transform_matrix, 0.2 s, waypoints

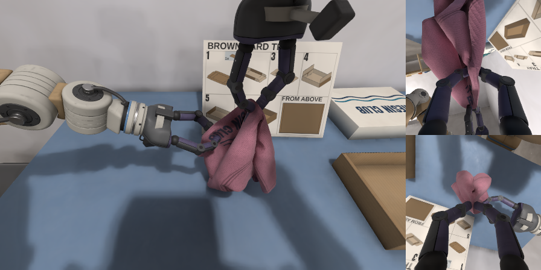R 351 -81 1079, -6 -2 -100, -31 95 0, 0, tips 0 -10 144, 0 7 144. L 380 -24 975, 12 -91 -40, 98 5 18, 0, tips 0 10 144, 0 -7 143. Base. Head 0 45. Camera 117 2 1244, 70 0 -71, 0 -100 0
right matrix: -0.950 -0.308 -0.059 0.351 -0.308 0.951 -0.016 -0.081 0.061 0.003 -0.998 1.079; gripper: 0.000; thumb: 0.000 -0.010 0.144; index: 0.000 0.007 0.144
left matrix: 0.147 0.981 0.123 0.380 0.417 0.051 -0.908 -0.024 -0.897 0.185 -0.401 0.975; gripper: 0.000; thumb: 0.000 0.010 0.144; index: 0.000 -0.007 0.143
base: 0.000 0.000 0.000
head: 0.002 0.786

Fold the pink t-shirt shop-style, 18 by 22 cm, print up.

right matrix: -0.948 -0.313 -0.052 0.347 -0.313 0.950 0.000 -0.074 0.049 0.017 -0.999 1.078; thumb: 0.000 0.017 0.127; index: 0.000 -0.031 0.116
left matrix: 0.198 0.977 0.075 0.383 0.458 -0.025 -0.889 -0.017 -0.867 0.210 -0.453 0.978; thumb: 0.000 -0.017 0.127; index: 0.000 0.029 0.118
